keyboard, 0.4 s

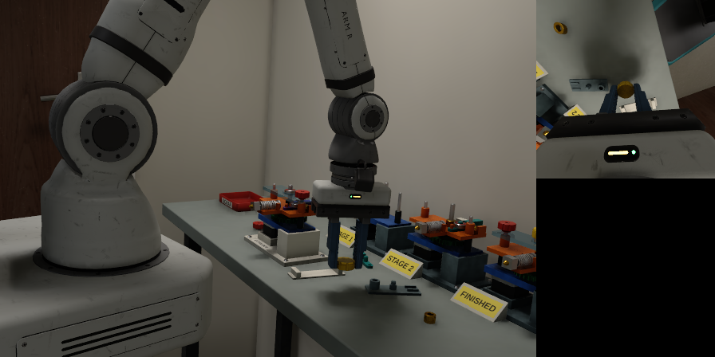R 134 294 847, -1 100 0, -99 -1 -12, 28. Base. Camera 349, 1 20 98, 100 -5 0

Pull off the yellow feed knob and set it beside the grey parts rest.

> a8 f33 s3 e2 x28
